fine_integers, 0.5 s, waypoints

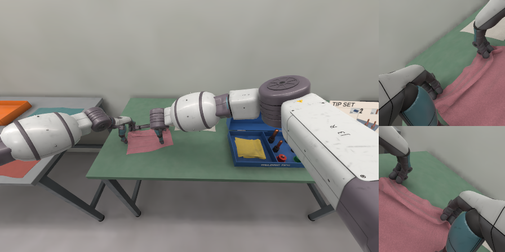R 767 161 20, -1 0 -100, 99 11 -1, 76, tips 21 12 153, 29 108 154, 7 110 153. L 770 357 20, 0 1 -100, -99 14 0, 75, tips 21 -12 153, 30 -110 153, 6 -105 154. Base. Head 0 44. Camera 198 0 645, 72 0 -69, 0 -100 0
76699,16140,2022,-20865,-23412,131,7605,2117,1249,15320,2944,10768,15374,655,11021,15253,77034,35737,1982,-20578,23621,51,7516,2139,-1208,15304,2951,-10986,15258,606,-10542,15391,0,0,0,4,7672

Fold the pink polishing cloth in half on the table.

77543,16136,1836,-20848,-23389,158,4979,2236,3136,15125,2972,9499,15395,574,10429,15382,77928,35696,1892,-20581,23625,52,7057,2159,-1271,15271,2936,-10385,15385,562,-10483,15478,-22,-2,1,-6,7671
